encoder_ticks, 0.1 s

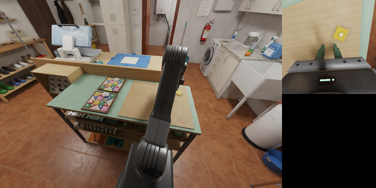R joints 8 55 57 0 68 2, 686 -153 81, 0 1 -100, -18 -98 -1, 28. Torso joints 478. Base. Head 11 42. Camera -85 16 666, 73 15 -67, 20 -98 0
2139,2674,2693,2052,2825,2073,28,478,0,0,2048,2177,2525

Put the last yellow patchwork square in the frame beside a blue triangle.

2178,2710,2634,2050,2847,2036,28,478,0,0,2048,2176,2525
